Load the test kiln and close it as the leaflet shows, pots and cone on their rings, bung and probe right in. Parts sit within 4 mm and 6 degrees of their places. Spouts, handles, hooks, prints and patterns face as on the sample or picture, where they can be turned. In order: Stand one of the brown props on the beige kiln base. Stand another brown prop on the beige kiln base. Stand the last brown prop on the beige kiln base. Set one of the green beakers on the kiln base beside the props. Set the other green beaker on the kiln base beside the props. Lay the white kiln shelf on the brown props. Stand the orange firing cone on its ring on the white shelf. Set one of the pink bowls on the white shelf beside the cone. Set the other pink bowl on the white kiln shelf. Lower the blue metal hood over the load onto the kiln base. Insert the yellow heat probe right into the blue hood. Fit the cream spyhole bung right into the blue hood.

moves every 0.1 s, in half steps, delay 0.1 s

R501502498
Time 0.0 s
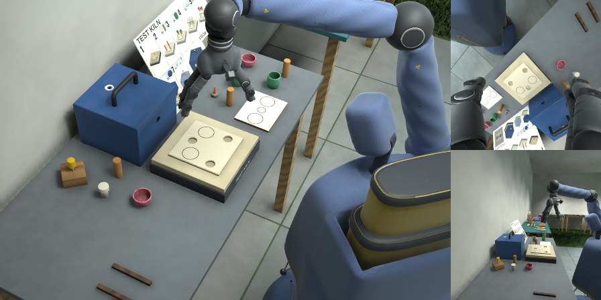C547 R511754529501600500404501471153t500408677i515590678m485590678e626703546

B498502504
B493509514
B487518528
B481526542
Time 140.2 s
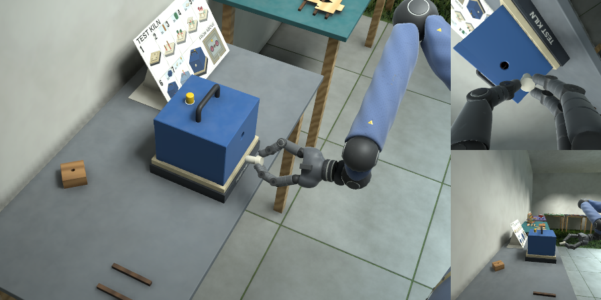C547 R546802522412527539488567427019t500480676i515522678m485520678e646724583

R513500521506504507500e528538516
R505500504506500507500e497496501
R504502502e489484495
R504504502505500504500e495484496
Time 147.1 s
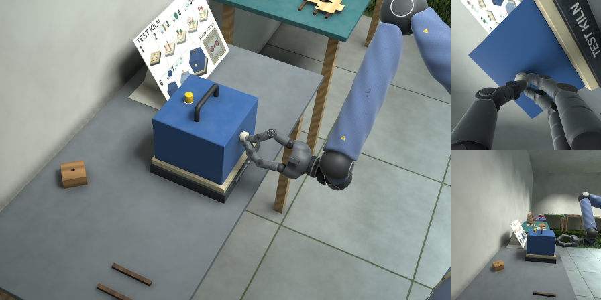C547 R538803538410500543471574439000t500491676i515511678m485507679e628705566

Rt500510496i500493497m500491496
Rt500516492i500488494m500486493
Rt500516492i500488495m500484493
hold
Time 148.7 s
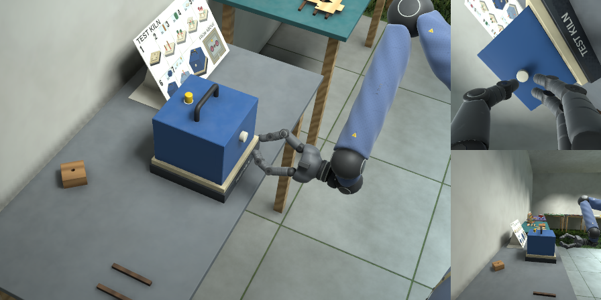C547 R545803535410500543471574439028t500474677i515525678m485524678e637713575

R528500483t500486500i500514500m500514500
R546500478t500481500i500519500m500520500
R554498473
R560494470
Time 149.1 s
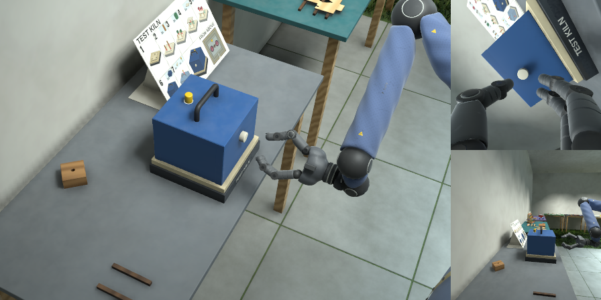C547 R551803532410500544471574439054t500461677i515537678m485537678e643718580

R558490470
R545492475m500501500
R529494482i500501500
R513498490
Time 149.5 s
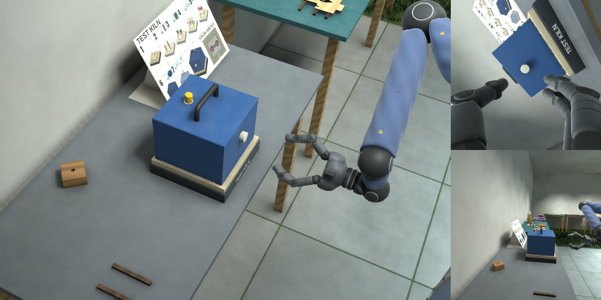C547 R563801527410500544471574439070t500453677i515545678m485545678e653726587

hold
hold
hold
R502500496
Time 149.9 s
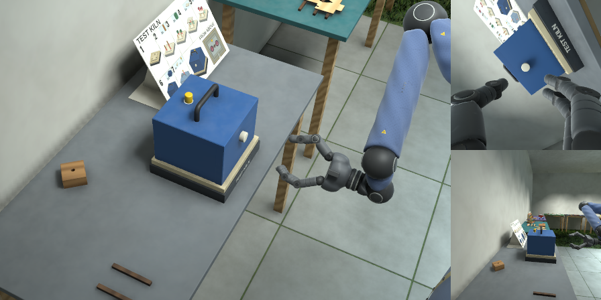C547 R564801526410500543471574439070t500453677i515545678m485545678e654727587

hold
hold
hold
hold
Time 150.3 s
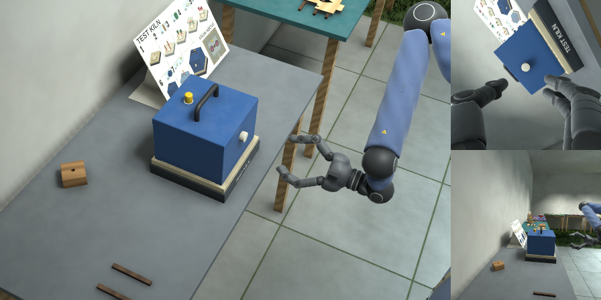C547 R565801526410500543471574439070t500453677i515545678m485545678e654727588

hold
hold
hold
hold
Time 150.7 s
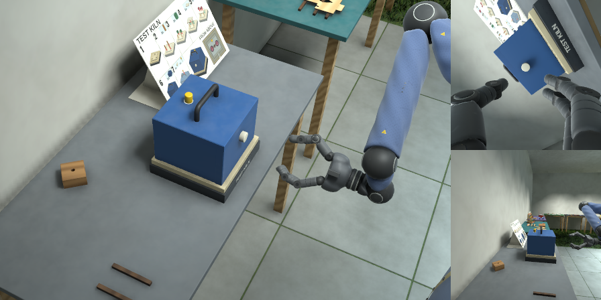C547 R564801526410500543471574439070t500453677i515545678m485545678e654727588

done
